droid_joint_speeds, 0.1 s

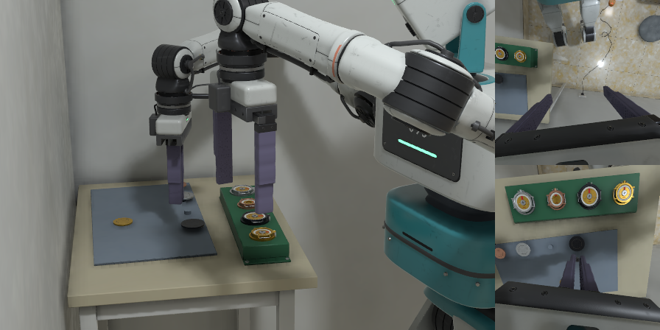R joints -36 112 38 107 -73 85 -122, 411 -394 874, 1 0 -100, 48 87 1, 11. L joints 117 6 -88 73 -65 102 -109, 440 -16 1013, 0 0 -100, 0 100 0, 128. Torso joints 233. Base. Camera 902 1015 1414, -39 -87 -31, -91 42 -1

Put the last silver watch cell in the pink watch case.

[0.82, -1.04, -0.19, 0.92, -0.38, 0.80, 0.35, 0.93, 0.00, 0.00, 0.00, 0.00, 0.00, 0.00, 0.00, 0.00, 0.000, 0.000, 0.000, 0.00]
